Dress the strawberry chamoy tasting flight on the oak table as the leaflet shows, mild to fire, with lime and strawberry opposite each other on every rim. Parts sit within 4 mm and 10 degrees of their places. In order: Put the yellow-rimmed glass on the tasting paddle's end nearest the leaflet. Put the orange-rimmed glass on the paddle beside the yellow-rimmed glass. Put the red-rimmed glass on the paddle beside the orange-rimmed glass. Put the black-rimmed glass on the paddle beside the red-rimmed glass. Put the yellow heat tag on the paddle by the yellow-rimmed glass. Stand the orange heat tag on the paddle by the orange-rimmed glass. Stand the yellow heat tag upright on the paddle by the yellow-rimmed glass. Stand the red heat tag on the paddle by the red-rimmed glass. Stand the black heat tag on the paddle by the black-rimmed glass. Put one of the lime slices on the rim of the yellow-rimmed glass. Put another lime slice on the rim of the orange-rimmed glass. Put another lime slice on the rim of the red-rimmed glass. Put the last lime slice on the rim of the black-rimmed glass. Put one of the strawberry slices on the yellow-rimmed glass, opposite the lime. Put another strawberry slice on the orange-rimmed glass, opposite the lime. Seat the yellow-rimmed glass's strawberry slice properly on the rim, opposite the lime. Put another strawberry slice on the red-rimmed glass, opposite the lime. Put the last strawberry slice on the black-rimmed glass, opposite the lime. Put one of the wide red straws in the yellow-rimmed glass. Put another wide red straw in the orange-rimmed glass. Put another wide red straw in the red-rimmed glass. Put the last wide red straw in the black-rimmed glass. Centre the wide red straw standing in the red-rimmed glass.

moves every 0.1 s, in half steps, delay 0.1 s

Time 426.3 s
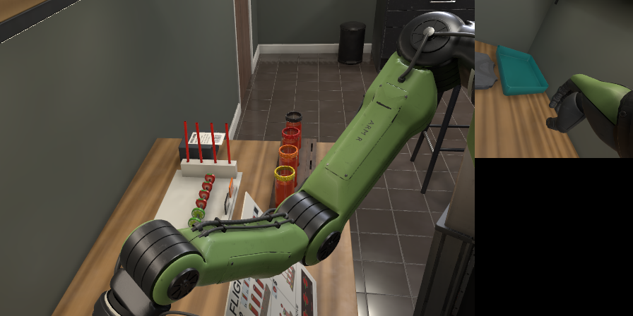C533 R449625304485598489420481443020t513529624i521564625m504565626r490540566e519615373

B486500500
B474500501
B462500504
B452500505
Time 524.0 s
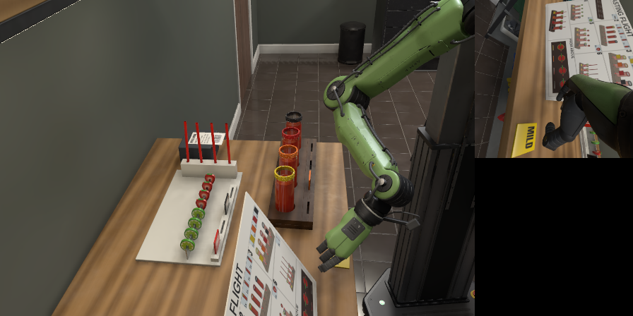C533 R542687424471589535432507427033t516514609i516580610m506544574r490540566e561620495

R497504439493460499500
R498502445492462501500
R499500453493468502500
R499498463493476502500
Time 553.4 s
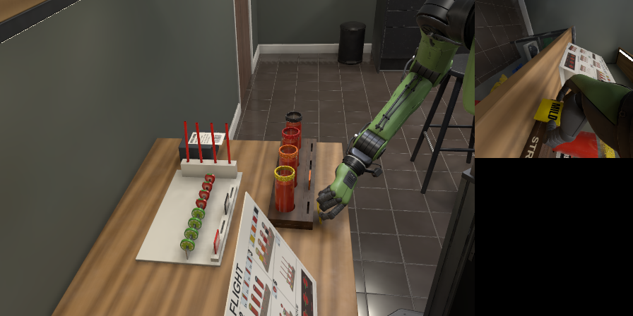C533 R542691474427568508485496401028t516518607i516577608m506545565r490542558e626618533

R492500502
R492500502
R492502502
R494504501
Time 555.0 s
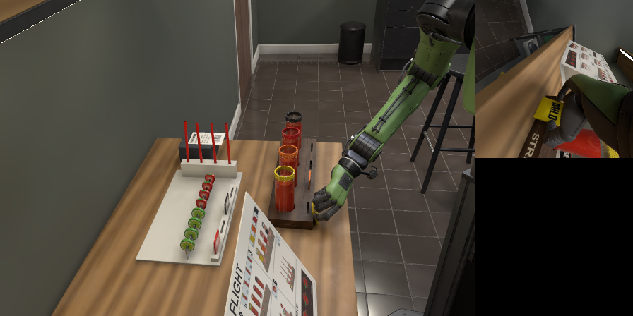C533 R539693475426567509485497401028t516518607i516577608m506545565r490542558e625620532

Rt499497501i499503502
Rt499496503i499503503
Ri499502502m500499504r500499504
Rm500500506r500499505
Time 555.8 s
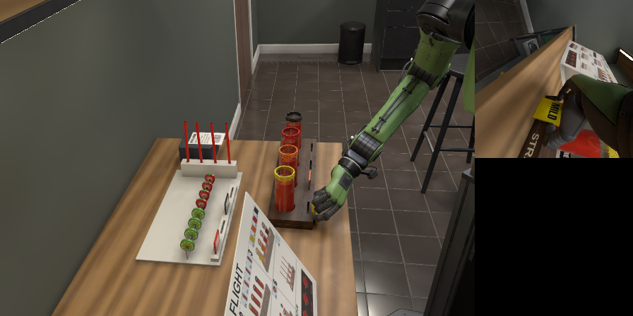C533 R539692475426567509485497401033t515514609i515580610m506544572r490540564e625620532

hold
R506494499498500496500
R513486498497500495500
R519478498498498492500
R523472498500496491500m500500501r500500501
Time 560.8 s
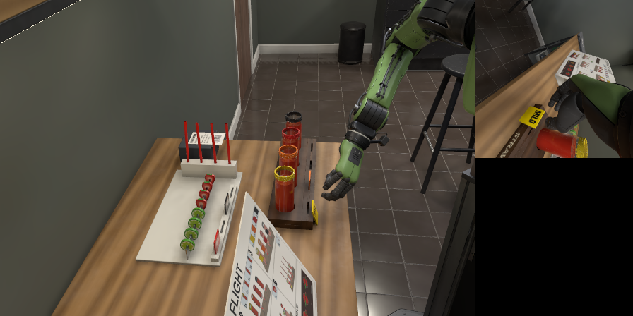C533 R548675474440579512491508401021t515529624i523565626m506565625r490540566e612602548

hold
R497500495496508497500
R493498490492514497500
R490498485487520495500
R490498483483526493500
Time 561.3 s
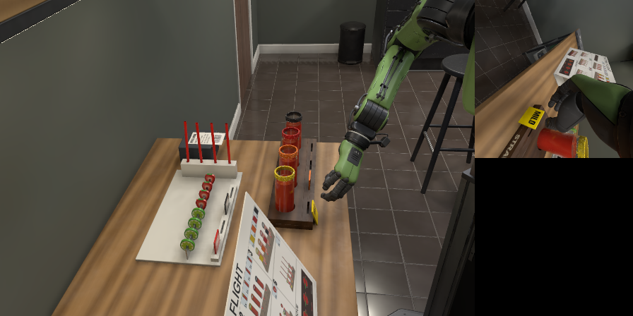C533 R547675473442581513485505401021t515528625i523565626m506565625r490540566e614605546

R488498479480530492500
R487498477480532492500
R484500476480532490500
R484500476478532491500
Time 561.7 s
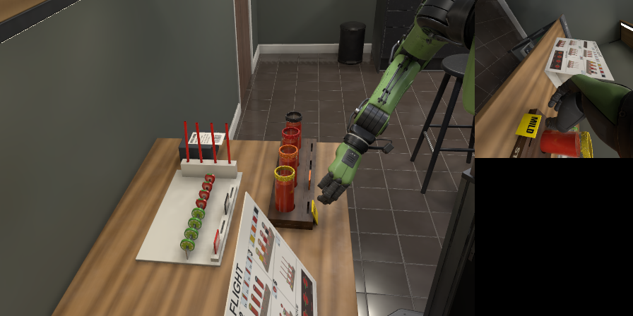C533 R545675469449585513467495406021t515528625i523565626m506565625r490540566e618611541

R484500476478530491500
R484500476479530488500
R483500475479532488500
R483502473479532488500
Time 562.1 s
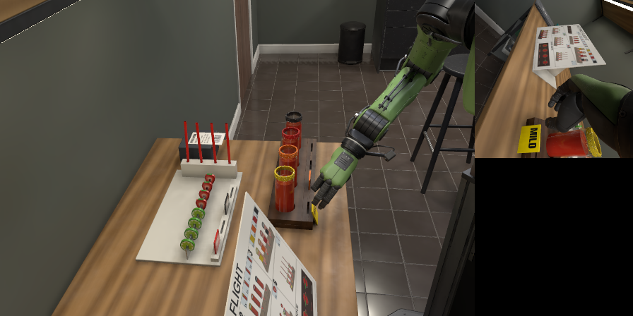C533 R543675464459591510446484417021t515528625i523565626m506565625r490540566e622619534

R483502473479530488500
R483502473479530488500
R483502473478530486500
R482502471478530486500
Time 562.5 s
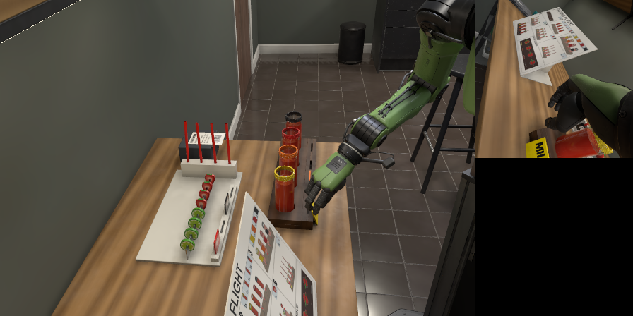C533 R539676458469595503428479434021t515528625i523565626m506565625r490540566e623627525

R484502470478528486500
R483502468478528486500
R481502469478528486500
R481502469477528484500
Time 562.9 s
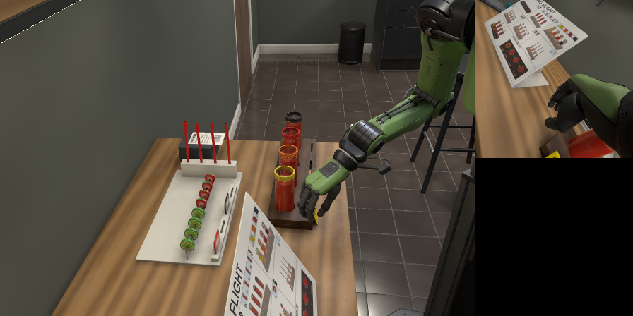C533 R536677452478597494414478455021t515528625i523565626m506565625r490540566e623634515

R484502470479528483500
R484502470479528483500
R484502470479526483500
R484504472480524485500
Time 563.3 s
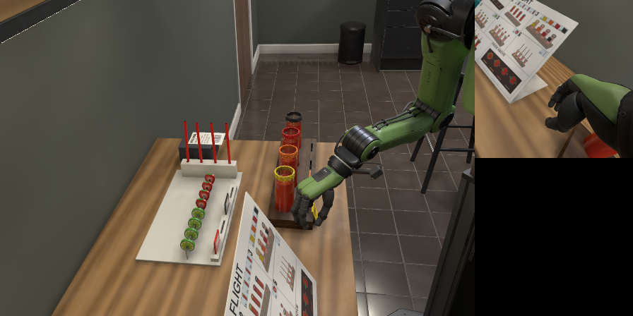C533 R533677445487597481404483476021t515528625i523565626m506565625r490540566e621639505

R487502477483520488500
R490500483489514490500
R495500489493508494500
hold
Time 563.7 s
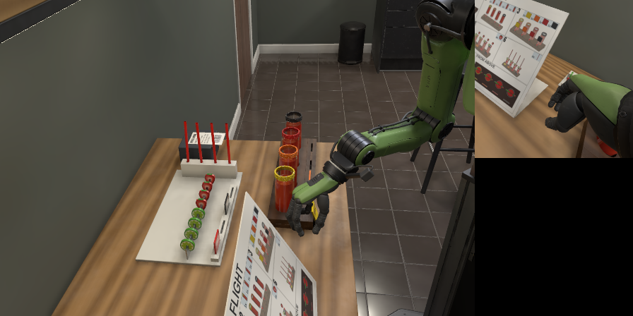C533 R530677440493596471401490492021t515528625i523565626m506565625r490540566e618642499

R500500500
hold
hold
hold
B498500495
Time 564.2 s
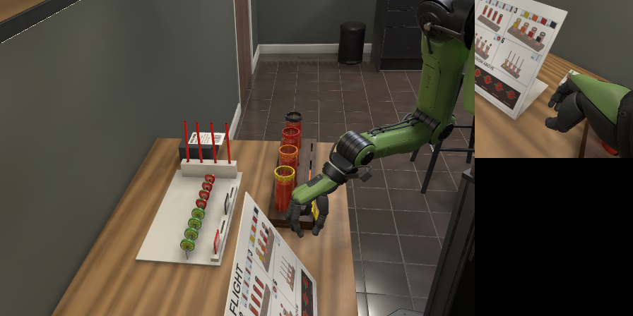C533 R530677439493595470401491494021t515528625i523565626m506565625r490540566e618642498

B493500482
B487500464
R504498504 B481501447
B477501436
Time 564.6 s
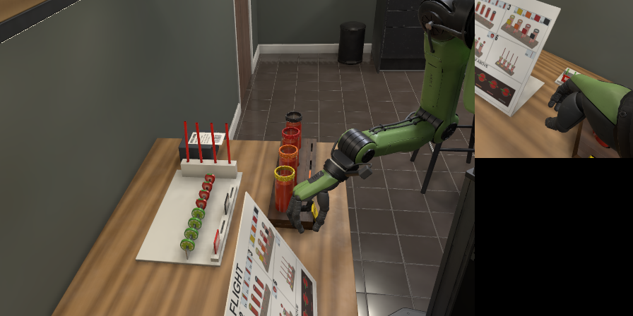C533 R532678445492595471400491498021t515528625i523565626m506565625r490540566e623642500

R502498503 B475502433
B477501438
R499500498 B481501450
B488500468
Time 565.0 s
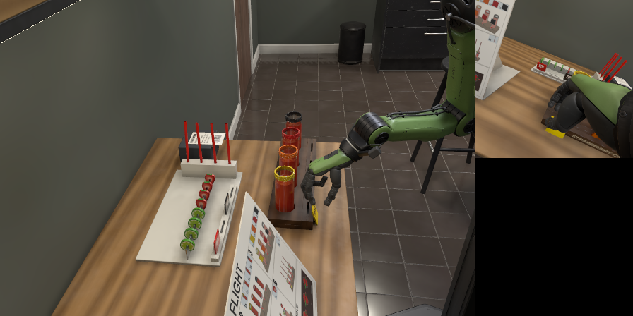C533 R545677472486595473402490518021t515528625i523565626m506565625r490540566e646642507

B495500486
R495502497
hold
hold
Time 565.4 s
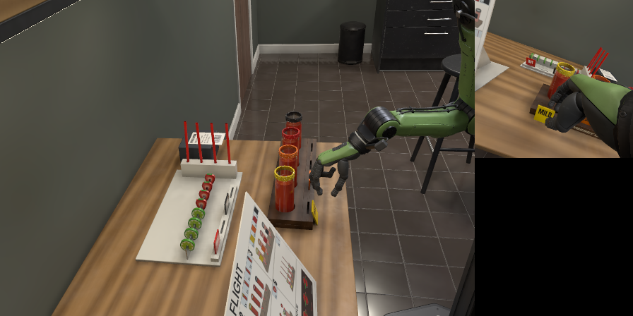C533 R548678476485595473403491522021t515528625i523565626m506565625r490540566e649642507

hold
R500500500
R490506501
R479512503501500501500
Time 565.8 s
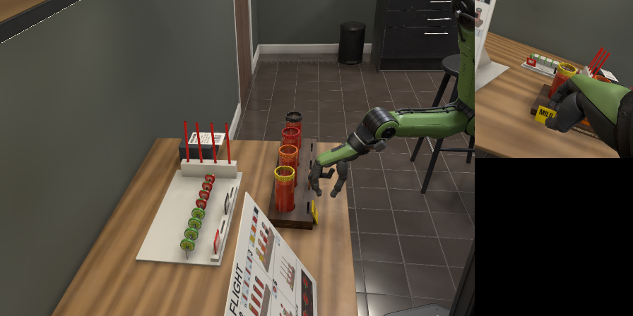C533 R548678476485595473403491522021t515528625i523565626m506565625r490540566e649642507

R473516506
R473520506503500500500
R479524503
R487530504
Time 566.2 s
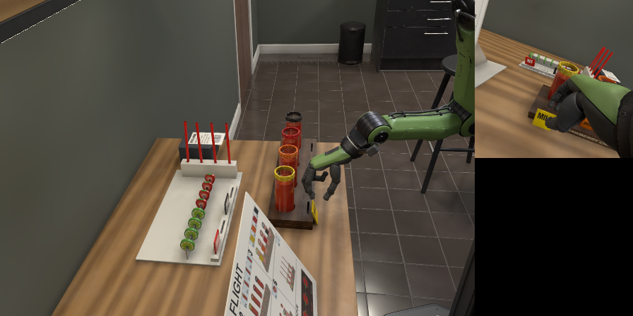C533 R543681477484595475403490522021t515528625i523565626m506565625r490540566e645643507

R496530501499500501500
R501526501
R506520500
R507514499497500500500
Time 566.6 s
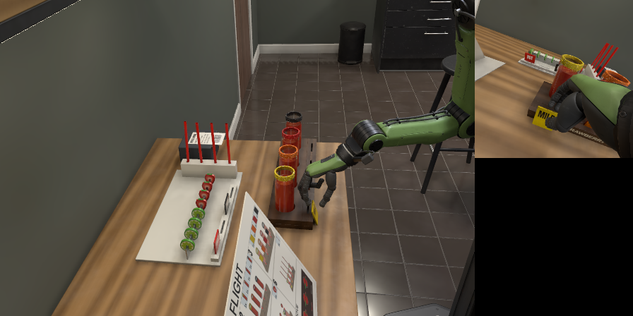C533 R541687477484595474403489522021t515528625i523565626m506565625r490540566e644644506

R507508499
R506504500
R506502500
hold
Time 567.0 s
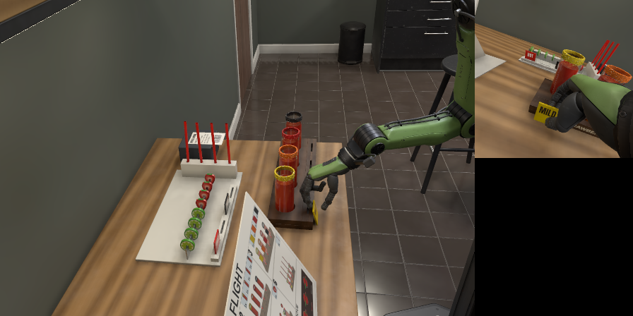C533 R542689477484595473403490522021t515528625i523565626m506565625r490540566e645644506

R504500499
R504500499
R504500499
hold
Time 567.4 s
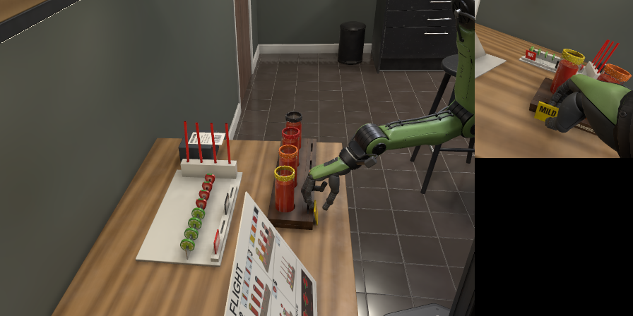C533 R543689477484595473403490522021t515528625i523565626m506565625r490540566e646643506

hold
hold
Rt500507500i498495499m499497500
Ri498494498
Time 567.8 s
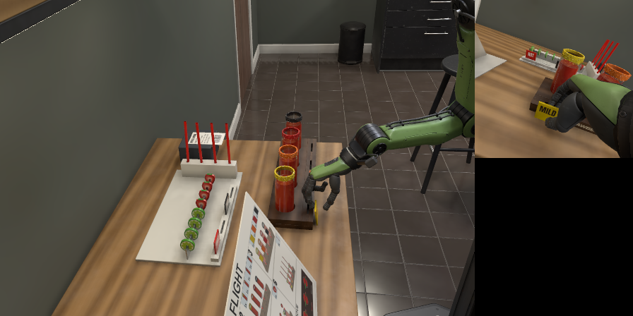C533 R544689477484595473403490522021t515529625i523564626m506565625r490540566e646643506

Rt500507499i499494498
Rt501509499i499494498m499497501
Rt502509498i500494497m499497500
Rt502508498i499494497m499497500
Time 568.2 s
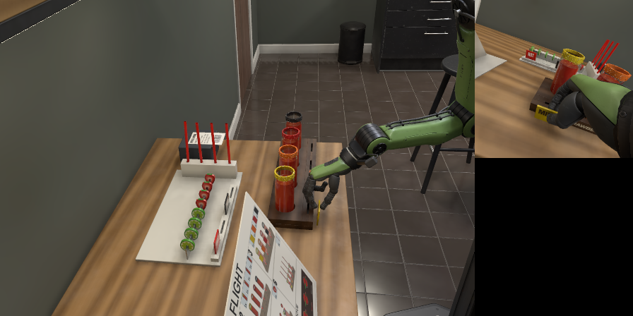C533 R544689477484595473403490522005t516538624i521557623m505561626r490540566e646643506

Rt501508498i500494497m499497500
Rt501510498m499496500
hold
Rt501512495m500495498
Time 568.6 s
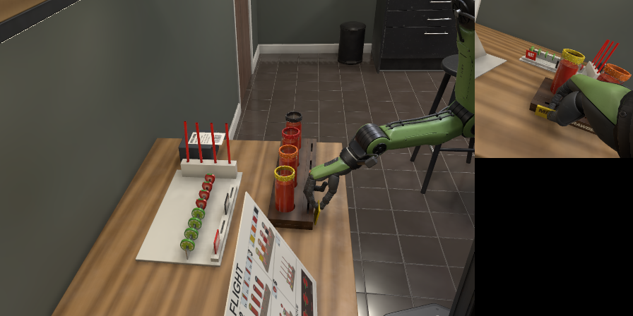C533 R544689477484595473403490522001t516541624i522555622m503558626r490540566e646643506

Rt500513495i499494497
hold
R500496500
R500478500
